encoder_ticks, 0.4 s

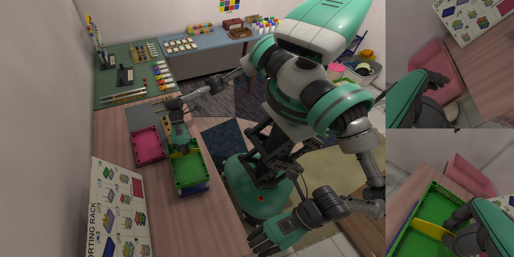R joints 56 20 -40 80 76 -78 -44, 550 -14 159, 1 13 -99, 16 98 13, 0, tips 15 39 124, 24 52 126, 6 53 125, -10 43 56, -22 42 51. L joints -5 57 34 123 62 -85 12, 426 418 236, 0 -1 -100, -100 1 0, 96, tips 15 12 123, 21 -106 124, 4 -106 125, -13 -107 122, -28 -104 102. Torso joints 247. Base. Camera 668 486 907, -20 -62 -76, -94 35 -4
2689,2278,1598,2962,2907,1162,1548,0,15,39,124,24,52,126,6,53,125,-10,43,56,-22,42,51,1987,2699,2433,3444,2756,1078,2179,96,15,12,123,21,-106,124,4,-106,125,-13,-107,122,-28,-104,102,247,0,0,2048

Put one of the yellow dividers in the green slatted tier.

2677,2273,1593,2942,2908,1172,1525,0,17,49,120,22,46,124,6,49,123,-10,43,56,-21,42,51,1987,2699,2433,3444,2756,1078,2179,96,15,12,123,21,-106,124,4,-106,125,-13,-107,122,-28,-104,102,247,0,0,2048
